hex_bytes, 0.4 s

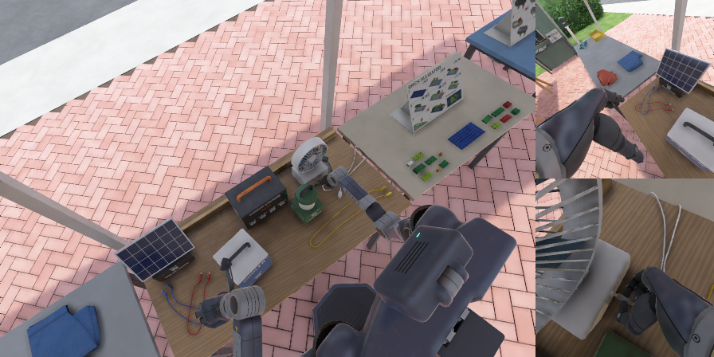R 101 1390 729, -66 75 -1, 61 54 59, 1, tips 18 34 106, 19 56 107, 6 46 62, -11 43 56, -22 42 51. L -262 927 109, -5 96 26, 94 -5 34, 96, tips 15 12 123, 21 -106 124, 4 -106 125, -13 -107 122, -28 -104 102. Base. Camera 1426, -11 87 49, 99 13 0

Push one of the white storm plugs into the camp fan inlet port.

82D805807800800800FFF80E8267E980D7E67F38008008008008008008008008007FB8007FE800800800000800800800800800800800800800800800800800800800800800800
